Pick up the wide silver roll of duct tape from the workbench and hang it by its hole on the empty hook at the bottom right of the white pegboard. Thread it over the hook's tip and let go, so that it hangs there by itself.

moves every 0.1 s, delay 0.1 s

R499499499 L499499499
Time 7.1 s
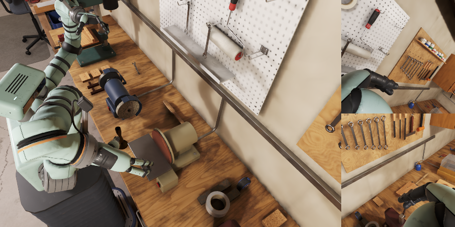C550 R477620321523574563579523444080t513490603i518589604m503590605e426621362 L427618446519517403402499480081t513510603i518411604m503411605e372677508

R503503500498500499500t500506501i500494501m500494500
R509509502495499499500t500511501i500489501m500488500
R517515505492499499500t500511501i500487501m500488500
R524520508489498498500t500512500i500489500m500488500
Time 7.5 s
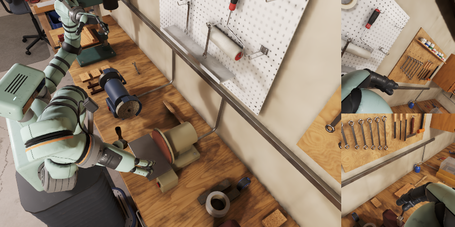C550 R480623321523577559580519444070t513498605i518580606m503581605e429623364 L427618446519517403402499480081t513510603i518411604m503411605e372677508

R529525510486497497500t500511500i500489500m500488500
R533529511484497497500t500505500i500498500m500498500 L499498499
R535531511483497497500t501517499i500490499m500494499
R535532511483496498500t500503500i500498500m500497500
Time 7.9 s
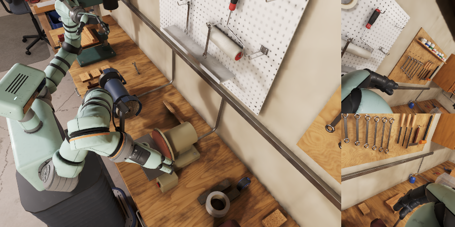C550 R494635326524587542583504444050t513508605i518570606m503571605e442635374 L427618447519517403402499480081t513510603i518411604m503411605e372677508

R535533510483496498500t500511498i500491499m500494499
R536533509483496498500t500496500i500502500m500499500
R536533509484495498500
R536534509484495499500
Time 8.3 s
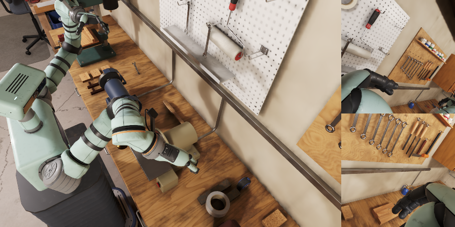C550 R510650330525595519586487451037t513515604i518565605m503567605e455654383 L427618446519517403402499480081t513510603i518411604m503411605e372676508

R536536509484494499500t500497500
R535537509485493499500
R534537509485493499500
R533537508485493499500e512550498 Le501502500
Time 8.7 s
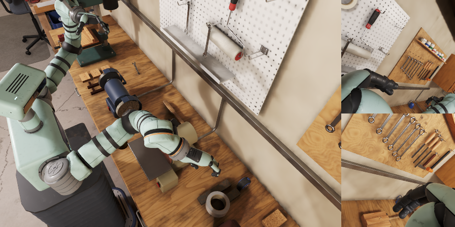C550 R527667334525597498590476464043t513511604i518567605m503567605e463674386 L427618446519517403402499480081t513510603i518411604m503411605e372676508

R532538508486492499500
R530540508487491500500
R527542509487490500500
R525543509486490500500
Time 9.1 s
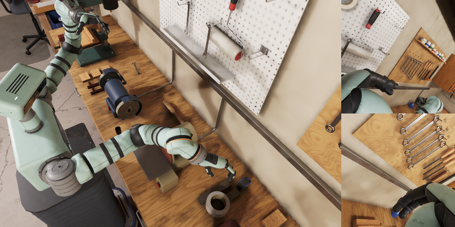C550 R540682337526595483593471479043t513511604i518567605m503567605e467694385 L427618446519517403402499480081t513510603i518411604m503411605e372676508

R523544509487489500500
R521546509488489500500
R517547510488488501500
R513548510488487501500
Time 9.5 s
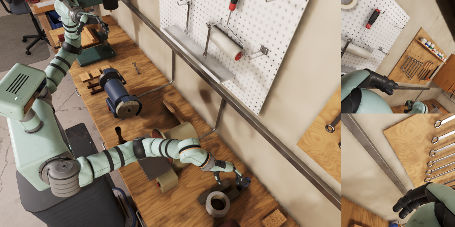C550 R552705341529589466595470503043t513511604i518567605m503567605e467713382 L427618446519517403402499480081t513510603i518411604m503411605e372676508

R510549509488487501500
R506550510489487502500
R502550510490487503500
R498550510490486503500
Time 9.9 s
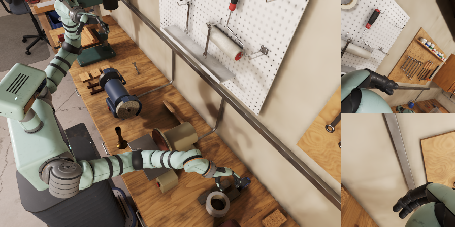C550 R556727346534584457593476527043t513511604i518567605m503567605e462730378 L427618446519517403402499480081t513510603i518411604m503411605e372676508

R494550510491486503500
R491549510491486503500
R487548511492486504500e480533481
R484546510493487505500e480533474
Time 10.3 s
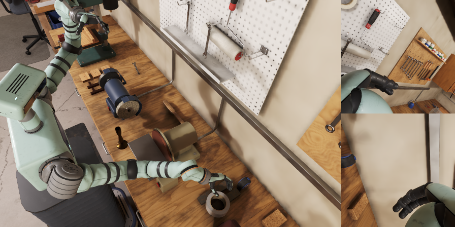C550 R554749351540579453586486549043t513511604i518567605m503567605e454744373 L427618446519517403402499480081t513510603i518411604m503411605e372676508

R483542509494488505500e481530472
R483536508496490504500e483525472
R485529506497492504500e487519474
R488521505498493504500e491513479
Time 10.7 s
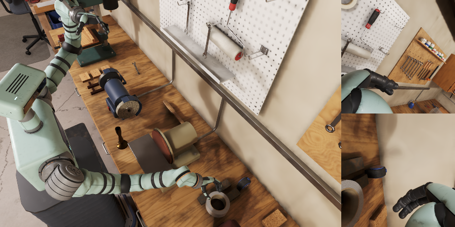C550 R547765354542577452578496562043t513511604i518567605m503567605e445758362 L427618446519517403402499480081t513510603i518411604m503411605e372676508

R492513503e495507486
R496505501500498501500
hold
hold
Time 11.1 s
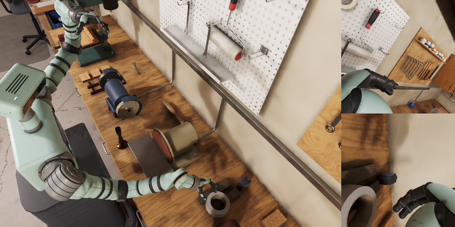C550 R544772356542578453574500568043t513511604i518567605m503567605e442762356 L427617446519517403402499480081t513510603i518411604m503411605e372676508

hold
hold
R499497499
R499496498
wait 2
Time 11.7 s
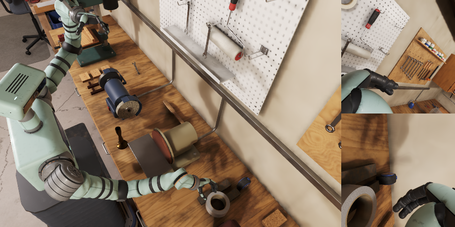C550 R544772356542578454574500568043t513511604i518567605m503567605e442762356 L427618446519517403402499480081t513510603i518411604m503411605e372676508

hold
R500504497e501502491
R502510494e501504481
R503515491e502504476
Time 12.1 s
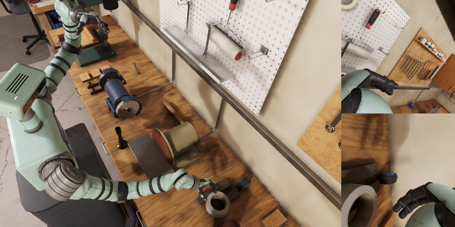C550 R544773355542578453574500567043t513511604i518567605m503567605e442762354 L427618447519517403402499480081t513510603i518411604m503411605e372676508

R505520489e502504474
R506525488e502503471
R506529488e502501474
R505529489e501499483
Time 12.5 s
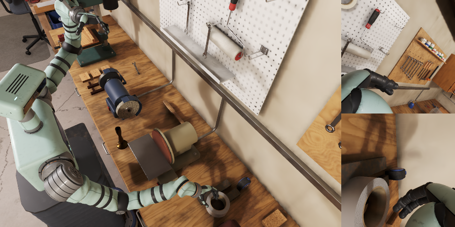C550 R547784351542578453574500567043t513511604i518567605m503567605e443764343 L427618446519517403402499480081t513510603i518411604m503411605e372677508

R505527491e501499490
R504523493e502499493
R502519495e502499495
R501513497
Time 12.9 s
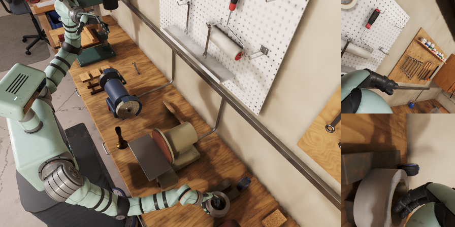C550 R549796347542578453574500567043t513511604i518567605m503567605e443763337 L427618446519517403402499480081t513510603i518411604m503411605e372677508

R501508497
R500503498
hold
R499499500
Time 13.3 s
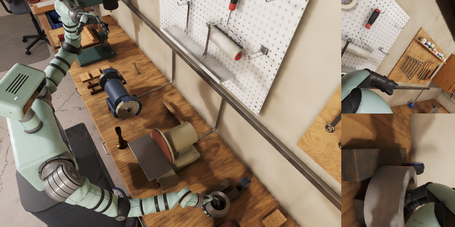C550 R550799346542578453574500567043t513511604i518567605m503567605e444763336 L427618446519517403402499480081t513510603i518411604m503411605e372676508

hold
Rt500503500i500497500m500498500
Rt500505500i500495500m500495500
Rt500505500i500495500
Rt500505500i500495500m500496500
Rt500504500i500495500m500496500
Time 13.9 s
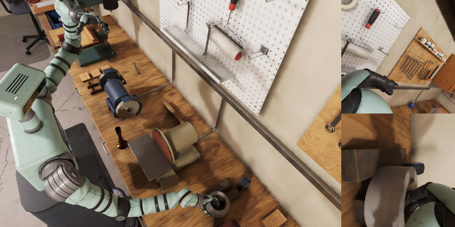C550 R550799347542578454574500568036t513515604i518563605m503563605e444763336 L427618446519517403402499480081t513510603i518411604m503411605e372676508

Rt500504500i500495500m500496500
Rt500504500i500495500m500496500
Rt500504500i500495500m500496500
Rt500504500i500495500m500496500
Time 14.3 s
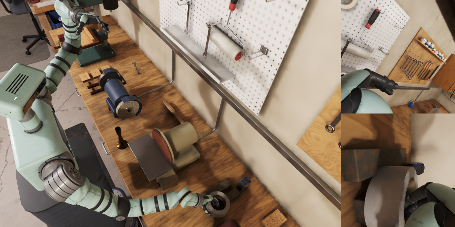C550 R550799347542578454574500568026t513519604i518557605m504559605e444763336 L427618446519517403402499480081t513510603i518411604m503411605e372676508

Rt500504500i500495500m500496500
Rt500504500i500495500m500496500
Rt499504500i500495500m500501500
Rt499500500i500499500m499500500
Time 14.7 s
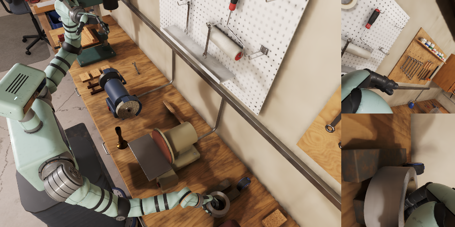C550 R550799347542578454574500568016t513523605i518551606m504555605e444763336 L427618446519517403402499480081t513510603i518411604m503411605e372676508

Rt501513496i500492497m500496499
Rt503524490i499484493m500491497
hold
R499497500t502523491i499484493m501491497
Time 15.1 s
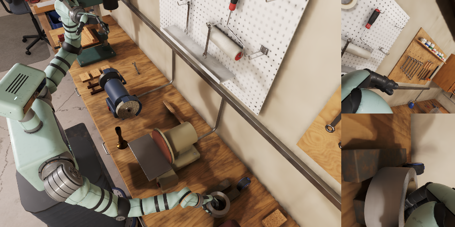C550 R550799347542578454574500568014t513525604i518550605m503554605e444763336 L427618446519517403402499480081t513510603i518411604m503411605e372676508

R499489500
R499480500
R498471500
R497463501501501499500t503524491i498483493m499491496
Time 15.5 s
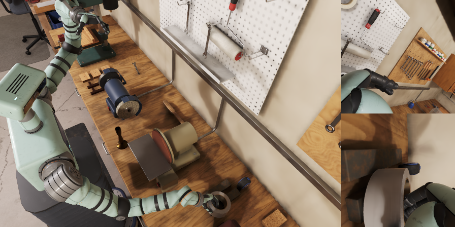C550 R550794347542578454574500568012t512527604i519550605m505554606e444763336 L427618446519517403402499480081t513510603i518411604m503411605e372676508

R496454503501500498500t506526489i497481491m499489495
R496448505501500497500t507529487i497479490m499487494
R494445506502500496500t507531485i495479489
R493444507502499495500t508531485m500487493
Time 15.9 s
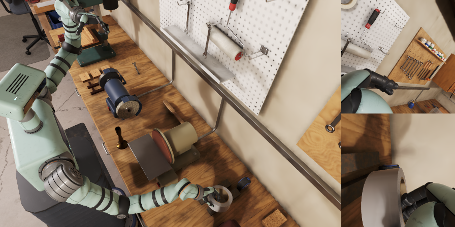C550 R549775348545577455574497567012t511527604i519549605m503554606e445762338 L427617446519517403402499480081t513510603i518411604m503411605e372676508

R492444509502499493500i498478489m501488494
R491444511503499492500
R490445512504498491500
R490446513505498490500
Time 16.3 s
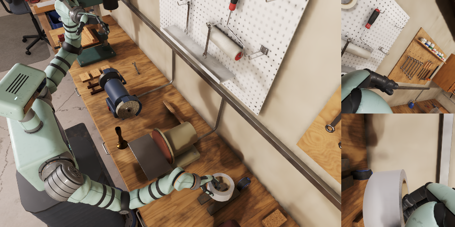C550 R546751353553574459571487569012t511527604i519550605m503553605e447761342 L427618446519517403402499480081t513510603i518411604m503411605e372676508

R490446514505498489500e506494515
R489446516505498488500e508494507
R489448517505498487500t509531485e509494497
R489449518506497486500
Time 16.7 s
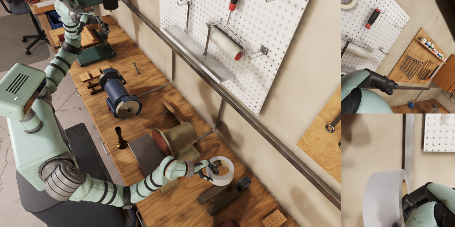C550 R542731359565568465567473569012t511527604i519549605m504553605e450758346 L427618446519517403402499480081t513510603i518411604m503411605e372676508

R490449519507497485500
R490450521507497484500
R491451522507497484500t510531484
R492451523507497484500
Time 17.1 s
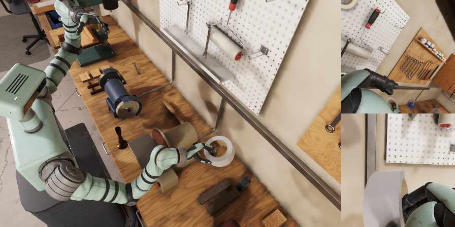C550 R539709368579555473556453569012t511527604i519550605m504553605e454755349 L427618446519517403402499480081t513510603i518411604m503411605e372676508

R493452524506497483500
R494453524507496483500
R495454525507496483500
R497454526507497483500
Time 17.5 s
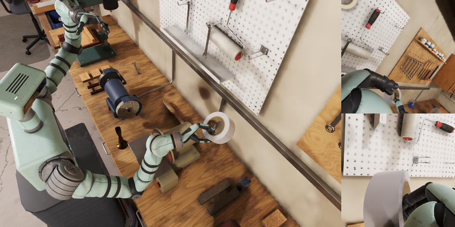C550 R537686380593534483536433565011t514526604i519550605m504552605e458750354 L427618446519517403402499480081t513510603i518411604m503411605e372676508

R499454527507497483500
R502455528507496483500
R505456528506496484500
R507456528506497485500
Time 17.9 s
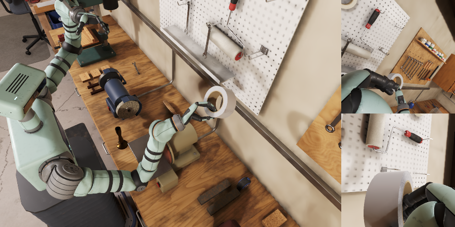C550 R538666393599512490515420559011t515526604i519550605m504551604e463742359 L427618446519517403402499480081t513510603i518411604m503411605e372676508

R510457528506498487500i497477488m500492496
R514459527505498488500
R516464523503498491500
R517469518502498494500
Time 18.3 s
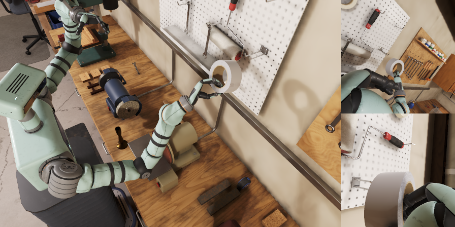C550 R544647406600494493498415553011t516526604i519550605m503550604e467730368 L427618446519517403402499480081t513510603i518411604m503411605e372676508

R515476513502499497500
R512483509t504532484
R507490504
hold
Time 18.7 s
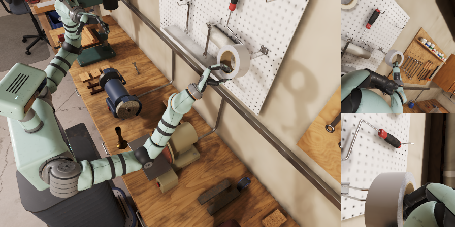C550 R550638412599490494494414551011t516526604i519550605m503550604e470719374 L427618447519517403402499480081t513510603i518411604m503411605e372676508

R499499497500499499500
hold
hold
hold
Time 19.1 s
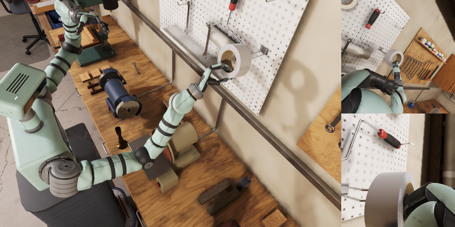C550 R551638412599489495493414551011t516526604i519550605m503550604e470718373 L427618446519517403402499480081t513510603i518411604m503411605e372676508

R499498499
R500498500
R503498503
R507499505500499500500t503532484
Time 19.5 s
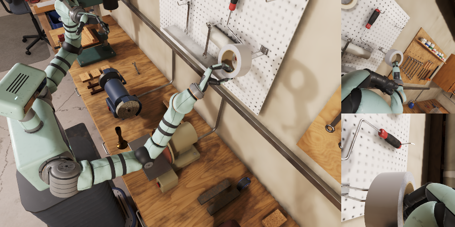C550 R551638412599489495493414551011t516526604i519550605m503550604e470718373 L427618446519517403402499480081t513510603i518411604m503411605e372676508

R510500506499497499500
R512499507499496499500
R515499507498495499500
R515501508498495499500
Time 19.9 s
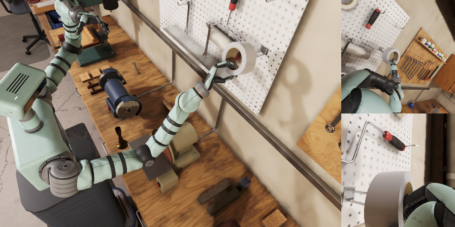C550 R557639416599488500490415552011t514526604i519550605m503551604e472714373 L427618447519517403402499480081t513510603i518411604m503411605e372676508

R515503508498496499500
R515505508
R514506508
R513507509
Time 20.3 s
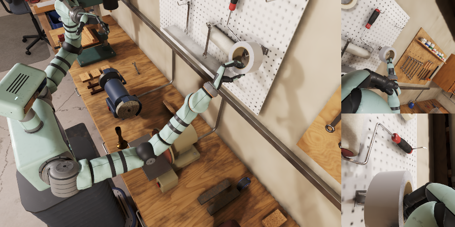C550 R564641420599487504487417554011t514526604i519550605m503552604e473708372 L427618446519517403402499480081t513510603i518411604m503411605e372676508

R513506509
R512507508
R511508506
R508509505
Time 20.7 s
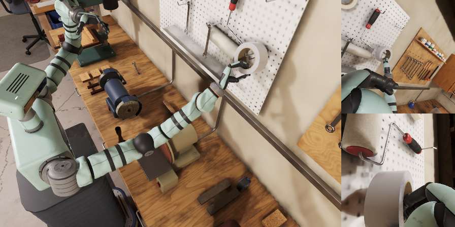C550 R571645424599487504487417554011t513526604i519550605m503552604e471701378 L427618447519517403402499480081t513510603i518411604m503411605e372676508

R503509503
R500507500
R499506498
R499504497
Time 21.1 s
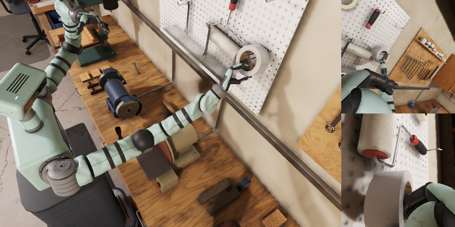C550 R574649427599487504487417554011t513526604i519550605m503552604e471697380 L427618446519517403402499480081t513510603i518411604m503411605e372676508

hold
hold
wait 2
R498499498t502517494i498487495m501496498
R498500498t499500500i500499500m500499500
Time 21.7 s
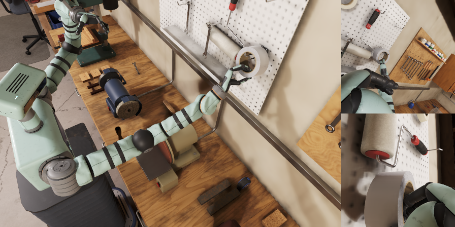C550 R574651426599487504487417554011t514526604i519550605m503551604e471697380 L427618447519517403402499480081t513510603i518411604m503411605e372676508

Rt500499500i500501500m500501500
Rt500499500i501501500m500502500
Rt500499499i500502499m500503500
R497498497t500499499i500503499m500504500
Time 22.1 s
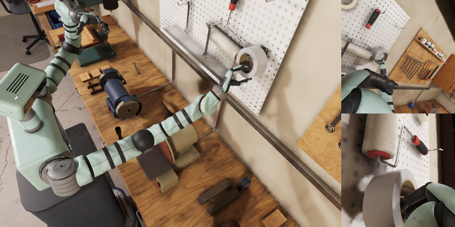C550 R574651427599487504487417554016t514523605i519552606m503552604e471697380 L427618446519517403402499480081t513510603i518411604m503411605e372676508

R494499495t500493500i500509500m500509501
R490500493t500487500i500514500m500514501
R485502489t499486501i499515501m500515501
R481503486t499491500m500509500
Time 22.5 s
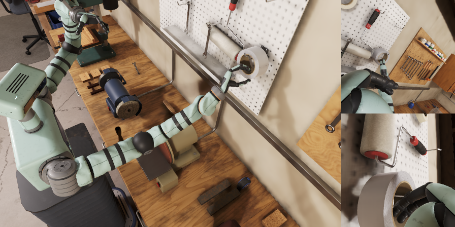C550 R573651426599487504487417554026t513519604i519558605m503559605e470702379 L427618446519517403402499480081t513510603i518411604m503411605e372676508

R475506482i499505500m500504500
R470509479
R467512477
R465514477
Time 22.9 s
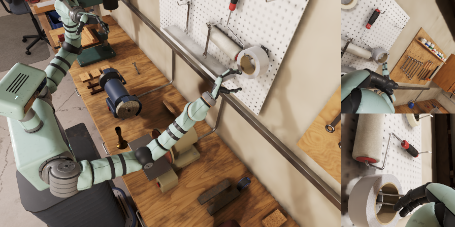C550 R562655419599488504487417554049t513508604i518570606m503570605e470720371 L427618447519517403402499480081t513510603i518411604m503411605e372676508

R468513479
R472512482
R478510485500500499500
R484507488
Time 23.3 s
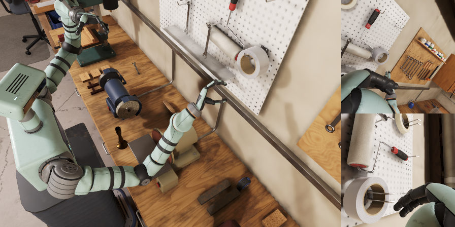C550 R548661411599488505487417554049t513508604i517570605m503570605e467735361 L427617446519517403402499480081t513510603i518411604m503411605e372676508

R491503492
R497500496
hold
hold
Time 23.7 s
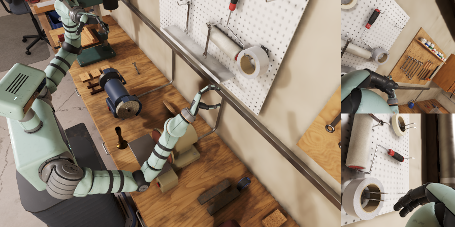C550 R544664408599487505486417554049t512508604i517570605m503570605e465740358 L427618446519517403402499480081t513510603i518411604m503411605e372676508

hold
hold
hold
hold
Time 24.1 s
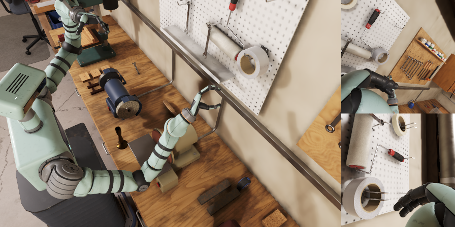C550 R544664408599487505486417554049t512508604i517570605m503570605e465740358 L427618446519517403402499480081t513510603i518411604m503411605e372676508

hold
hold
hold
